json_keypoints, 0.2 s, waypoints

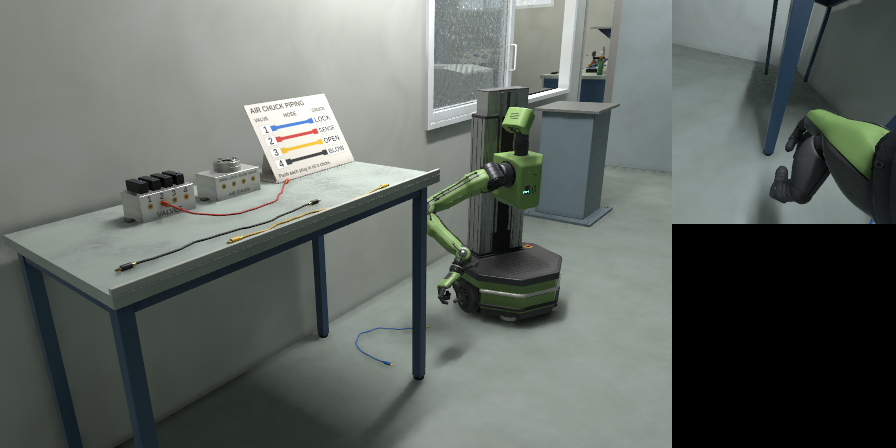R 324 -531 252, 36 -6 -93, 7 -99 10, 15, tips 18 26 106, 17 68 107, 6 43 74, -10 40 66. Base. Camera 2125 -1669 1343, -89 32 -32, 35 94 -4
{"arm": {"points": [280.9, -522.9, 363.7, 323.1, -513.5, 250.4, 325.5, -547.9, 253.7], "thumb": [17.6, 25.9, 106.1], "index": [17.2, 67.7, 107.4], "middle": [5.9, 43.3, 74.4], "ring": [-9.8, 40.3, 65.6]}, "base": [0.0, 0.0, 0.000]}

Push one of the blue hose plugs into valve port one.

{"arm": {"points": [279.9, -521.7, 318.4, 322.8, -512.6, 205.4, 325.2, -547.6, 209.0], "thumb": [17.4, 25.7, 105.8], "index": [17.4, 67.6, 107.3], "middle": [5.8, 43.7, 74.5], "ring": [-9.8, 40.3, 65.7]}}
